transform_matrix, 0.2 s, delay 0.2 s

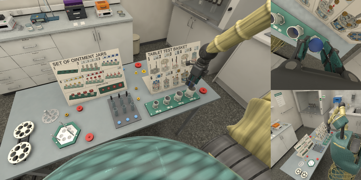R 506 -560 1005, -1 1 -100, 31 -95 -1, 44. Base. Head -20 51. Camera 122 -27 1601, 59 -21 -78, -34 -94 0
matrix: 0.951 0.309 -0.005 0.506 0.309 -0.951 0.006 -0.560 -0.003 -0.007 -1.000 1.005; gripper: 0.044
base: 0.000 0.000 0.000
head: -0.343 0.895

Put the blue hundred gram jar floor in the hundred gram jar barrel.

matrix: 0.951 0.309 -0.005 0.500 0.309 -0.951 0.006 -0.562 -0.003 -0.007 -1.000 1.002; gripper: 0.034
